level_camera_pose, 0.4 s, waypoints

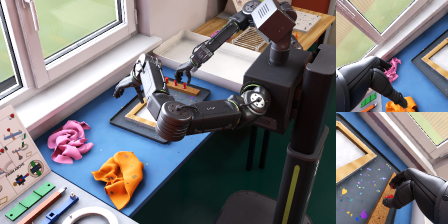R 55 1123 1703, 0 100 0, -87 0 50, 35, tips 12 15 105, 18 64 106, 3 63 105, -11 64 102, -24 65 91. L -155 937 1319, 0 100 0, 86 0 -50, 81, tips 13 10 103, 18 -89 104, 3 -90 105, -11 -90 102, -24 -88 86. Base. Camera 1193, -1 61 79, 100 1 0
R514781676500600500413500550035t500500500i500500500m500500500r500500500l500500500 L461734580500600500586500450081t500500500i500500500m500500500r500500500l500500500 B500500500

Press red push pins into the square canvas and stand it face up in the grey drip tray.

R516781681500600500413500550036t501500500m500500499r500501500 B500501501
